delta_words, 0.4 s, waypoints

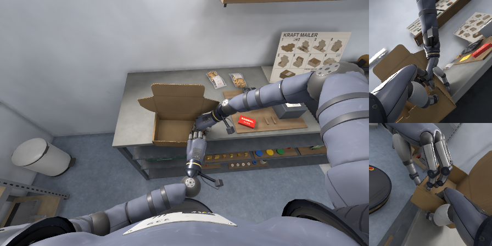R 89 658 374, 0 100 0, -100 0 -9, 7, tips 15 40 123, 20 63 125, 4 60 122, -13 61 121, -27 64 109. L 71 600 310, 6 68 73, -21 73 -65, 28, tips 15 -22 125, 21 -60 124, 4 -69 125, -12 -70 122, -28 -72 109. Base. Head -4 56. Camera 1500, 0 83 56, 100 0 0

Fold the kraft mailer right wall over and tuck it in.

R right 1 down 2 away 3 tipaway 0 close 7t500503500i500499500m500497499r500500500l500500500 L left 15 up 28 near 11 tipnear 3 cw 2 tipleft 1 close 7t499496499i501502499r500499500l500499500 E500500
